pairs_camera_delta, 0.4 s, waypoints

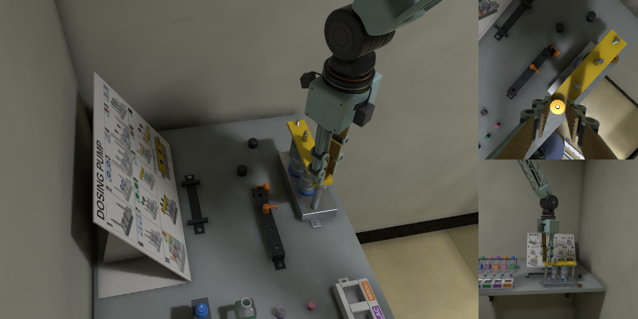R 183 20 977, -4 69 73, 69 -51 51, 33. Base. Camera 885, 4 -68 -73

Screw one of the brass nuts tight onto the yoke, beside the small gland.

position x=-1 y=-1 z=-2 rotation rx=+0.4 ry=-8.9 rz=-9.3 grip=+4 | base forward=+0 left=+0 turn_left=+0.0
